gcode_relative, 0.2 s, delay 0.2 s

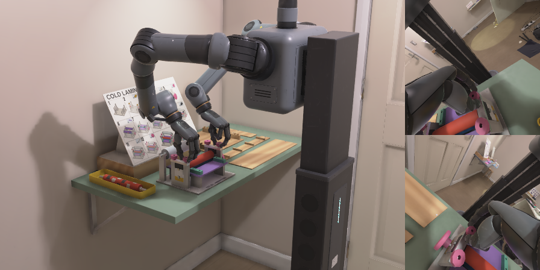R 388 -122 124, 0 0 -100, -100 -9 0, 17, tips 17 29 123, 25 63 124, 6 62 124, -14 43 56. L 389 89 124, 0 -1 -100, 100 9 0, 16, tips 17 -30 124, 25 -64 125, 6 -62 124, -14 -43 56. Base. Camera -739 1519 799, 56 -77 -31, -81 -59 0

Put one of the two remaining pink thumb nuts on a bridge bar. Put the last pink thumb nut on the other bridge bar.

T1 G91 G1 X-0.6 Y0.9 Z-0.1 A-0.4 B0.0 C-23.9 S1.9
T2 G91 G1 X-1.1 Y-0.3 Z-0.1 A0.1 B-0.1 C-23.4 S1.9
